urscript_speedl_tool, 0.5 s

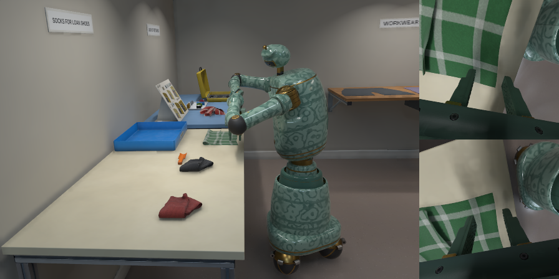R 149 530 2134, -2 100 0, 99 2 -13, 43. L 123 533 1893, -2 100 -1, 99 2 -12, 43. Base. Camera 566, -1 27 96, 100 4 0

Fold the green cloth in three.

speedl(in_tool([-0.001, 0.001, 0.047, 0.02, 0.01, 0.01]), a=5) # right
rq_move(163) # right
speedl(in_tool([0.005, 0.003, 0.051, 0.01, 0.00, 0.02]), a=5) # left
rq_move(182) # left
set_base([0.000, 0.000, 0.000])
